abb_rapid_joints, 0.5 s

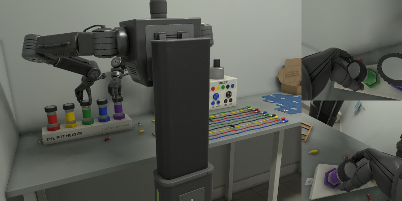R joints 78 2 -98 53 123 -80 -101, 484 59 177, 0 1 -100, -81 58 1, 68, tips 13 -1 105, 20 79 106, 5 80 105, -8 34 55, -18 33 50. L joints 90 52 -117 119 39 -77 111, 492 235 185, -1 0 -100, -87 -48 0, 68, tips 13 1 105, 20 -79 105, 6 -80 105, -8 -34 55, -18 -33 50. Torso joints 897. Base. Camera -825 452 528, 88 -40 -27, -43 -90 -4
T_ROB_R: MoveAbsJ [78.0,2.4,-98.4,52.9,123.5,-79.9,-100.9], vmax, fine, tool0;
T_ROB_R: g_MoveTo 67.6;
T_ROB_R: Set_thumb [13.0,-0.7,104.6];
T_ROB_R: Set_index [20.0,79.3,105.6];
T_ROB_R: Set_middle [5.2,79.7,105.5];
T_ROB_R: Set_ring [-7.9,34.2,55.2];
T_ROB_R: Set_little [-18.2,32.9,50.0];
T_ROB_L: MoveAbsJ [90.1,52.0,-116.7,119.0,38.8,-76.9,110.7], vmax, fine, tool0;
T_ROB_L: g_MoveTo 67.9;
T_ROB_L: Set_thumb [12.6,1.0,104.6];
T_ROB_L: Set_index [20.0,-79.3,105.5];
T_ROB_L: Set_middle [5.6,-79.7,105.4];
T_ROB_L: Set_ring [-8.4,-33.8,55.2];
T_ROB_L: Set_little [-18.0,-32.8,49.8];
Set_torso [897.2];
Set_base [0.0,0.0,0.0];

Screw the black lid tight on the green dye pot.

T_ROB_R: MoveAbsJ [78.2,2.4,-98.5,53.1,123.3,-79.9,-100.6], vmax, fine, tool0;
T_ROB_R: Set_thumb [13.1,-0.9,104.6];
T_ROB_R: Set_index [20.0,78.6,105.6];
T_ROB_R: Set_middle [5.1,79.3,105.4];
T_ROB_R: Set_ring [-8.0,34.4,55.2];
T_ROB_R: Set_little [-18.1,32.9,50.0];
T_ROB_L: MoveAbsJ [89.9,52.0,-116.7,118.9,38.5,-76.7,110.8], vmax, fine, tool0;
T_ROB_L: Set_thumb [13.0,0.4,104.6];
T_ROB_L: Set_middle [5.6,-79.0,105.4];
T_ROB_L: Set_ring [-8.4,-33.8,54.8];
T_ROB_L: Set_little [-17.8,-32.8,49.8];
Set_torso [895.6];
